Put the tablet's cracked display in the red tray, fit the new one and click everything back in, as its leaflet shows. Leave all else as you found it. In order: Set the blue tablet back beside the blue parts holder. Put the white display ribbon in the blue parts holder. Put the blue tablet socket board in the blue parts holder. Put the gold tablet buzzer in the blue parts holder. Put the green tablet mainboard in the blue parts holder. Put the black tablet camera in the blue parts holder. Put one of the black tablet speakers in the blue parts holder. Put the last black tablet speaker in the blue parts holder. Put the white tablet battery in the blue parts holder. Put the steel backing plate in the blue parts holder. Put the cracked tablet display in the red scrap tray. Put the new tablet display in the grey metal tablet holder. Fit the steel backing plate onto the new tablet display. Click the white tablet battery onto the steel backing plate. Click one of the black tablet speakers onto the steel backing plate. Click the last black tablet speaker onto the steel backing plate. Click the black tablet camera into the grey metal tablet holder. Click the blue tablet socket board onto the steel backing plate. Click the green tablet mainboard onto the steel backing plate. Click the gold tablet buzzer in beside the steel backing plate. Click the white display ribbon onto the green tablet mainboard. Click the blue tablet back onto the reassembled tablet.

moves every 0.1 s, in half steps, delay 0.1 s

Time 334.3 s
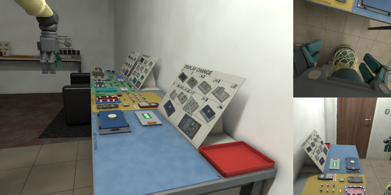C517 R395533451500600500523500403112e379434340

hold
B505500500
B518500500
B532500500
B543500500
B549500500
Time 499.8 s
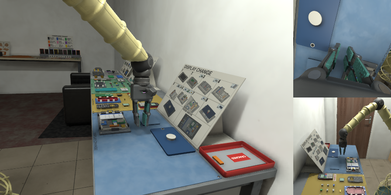C517 R506571409503599490404500471022e434453338

R596502467513500501500e550550457
R591504469511500501500e546550462
R581506473510500502500e540546470
R559508481508500502500e531536481
R534514489e519524491
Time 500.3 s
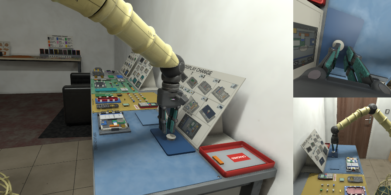C517 R530573400500600500404500471022e446466329

R512516497
hold
hold
hold
hold
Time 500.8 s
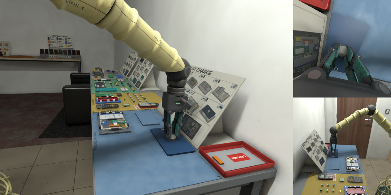C517 R531574400501600500404501471022e447467329

hold
hold
R500500500
hold
hold
R499500502500500500530
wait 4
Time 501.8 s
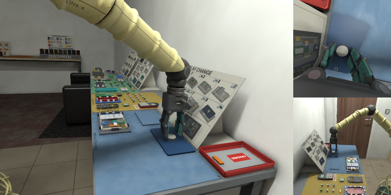C517 R531574400501600500404501471052e447467329

R500504500
R500510500
R500514500
R500514500
R500512500
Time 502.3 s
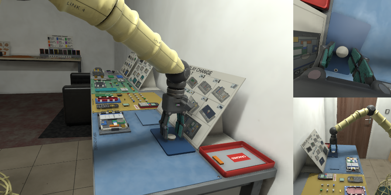C517 R531577400501600500404501471052e448468330

R498510499
R498506499
hold
hold
R500500500502500501478
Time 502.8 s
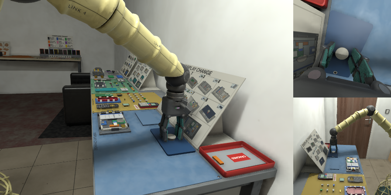C517 R531579400501600500404501471052e448469330

hold
hold
R499498502
hold
R500498500500500500492
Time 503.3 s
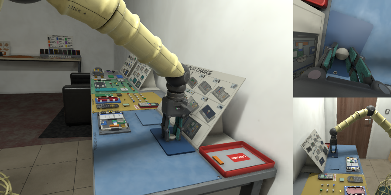C517 R531579400500600501404501471035e448469330

R500492500
R500478500
R491462505
R473452516e479472497
R449456530e471464500
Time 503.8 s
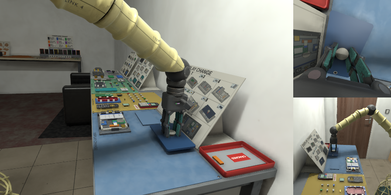C517 R528572401500600501404501471035e445465329

R426474541e466460511
R412494548e466460517
R407500550e466462522
R407498550e466464522
R406498552e465468524
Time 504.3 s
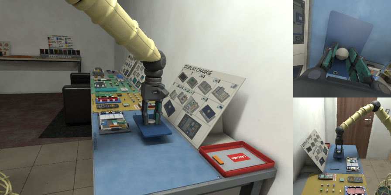C517 R505569414501600501404501471035e435454334

R409498551e466470526
R409500551e465470528
R407500550e464472530
R410498549e464472530
R415500547e468476532
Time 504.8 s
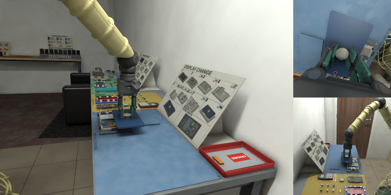C517 R478568429501600501404501471035e425446342

R424504540e473482530
R444512532
R468518516
R489518506
R497512501
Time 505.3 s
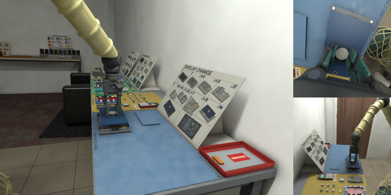C517 R467572434500600501404501471035e421443349

R500502500
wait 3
R500500500
hold
hold
R500506500
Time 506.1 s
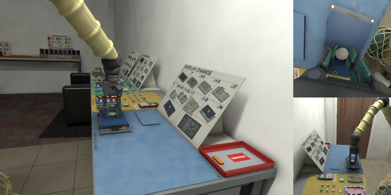C517 R467572434500600501404501471035e421443349

R501510498503500499500
R500510500
R500508500500500500500
R500508500
R500510500
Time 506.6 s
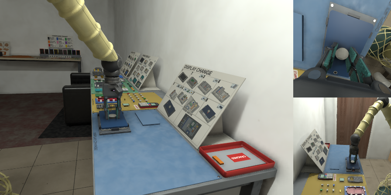C517 R468575434500600501404501471035e422444349

R500516500
R500520500
hold
hold
R500512500e506506501
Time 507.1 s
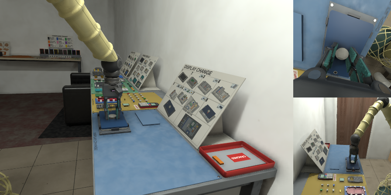C517 R467575434501600502404501471035e422444350

R500508500
R500506500
hold
hold
R500500500500500500500
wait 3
R500500500500500500525
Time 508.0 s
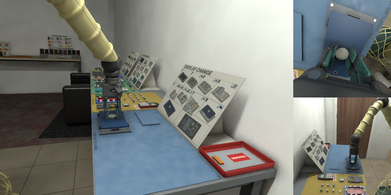C517 R467575434501600502404501471035e422444349

hold
hold
hold
R500494500
R500482500
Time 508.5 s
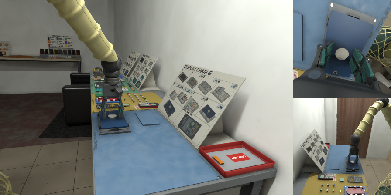C517 R468575434501600502404501471060e422444349

R498462499
R493440497e479480475
R483428488e470474464
R470426475e457466454
R455430464e450464446
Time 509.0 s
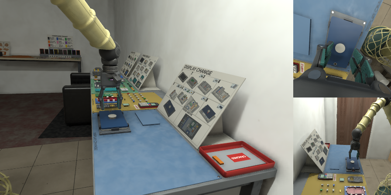C517 R464559431501600502404501471060e414438341

R445434457e444464439
R442442454e444468439
R446448455e447472443
R451456462e456478451
R464468473e467486465
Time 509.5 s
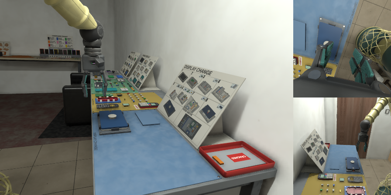C517 R450544419501600502404502471060e399429325

R477480483e480492477
R491492491497500501500e492498490
hold
hold
R499500502
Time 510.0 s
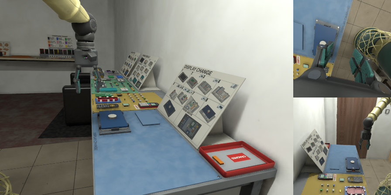C517 R447541417501600501404501471060e397428322

hold
hold
hold
hold
hold
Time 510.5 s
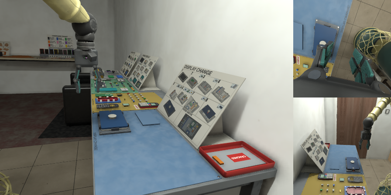C517 R447541417501600501404501471060e397428322

hold
hold
hold
hold
hold
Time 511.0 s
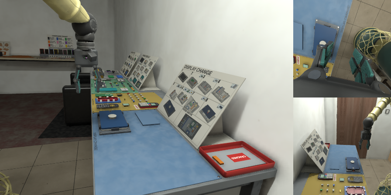C517 R447541417501600501404501471060e397428322

done
